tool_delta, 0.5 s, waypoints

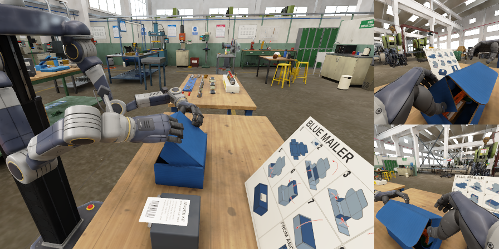R -65 256 504, 21 70 68, 94 -33 4, 53, tips 15 13 125, 21 81 125, 4 81 126, -12 81 122, -28 84 109. L 3 331 734, -7 64 -77, -75 47 46, 55, tips 15 -12 124, 20 -81 125, 4 -82 125, -13 -82 122, -28 -84 109. Base. Camera 1262, 0 41 91, 100 0 0

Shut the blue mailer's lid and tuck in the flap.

R540498498507476532499t500501500m500500500r500500500l500500500 L500501501500500500496t501499500i501502500m500504500r501501499 B500500500
